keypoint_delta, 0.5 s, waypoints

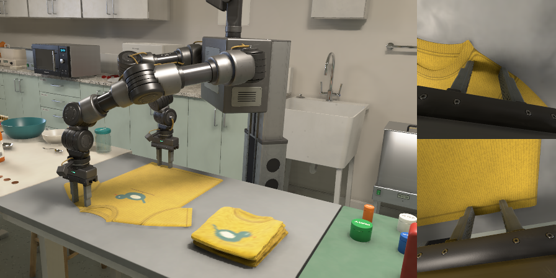R -167 541 1536, 0 100 0, -87 0 50, 46. L -399 541 1153, 0 100 0, -86 0 50, 46. Base. Camera 1318, 1 27 96, 100 -3 0

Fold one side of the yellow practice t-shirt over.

R500505500 L500505500 B500500500
